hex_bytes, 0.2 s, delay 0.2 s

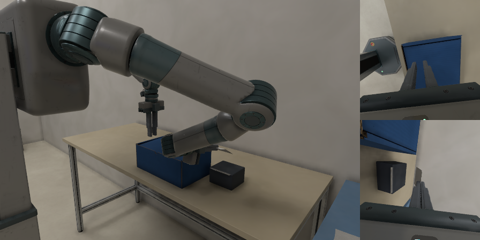R 146 340 957, 67 27 69, 18 -96 19, 0. L -141 341 1165, 0 100 0, 70 0 72, 20. Base. Camera 528, 0 23 97, 100 0 0

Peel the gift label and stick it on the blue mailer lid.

83080E7F5800800800FF680081C7FD800800800D7D800800800
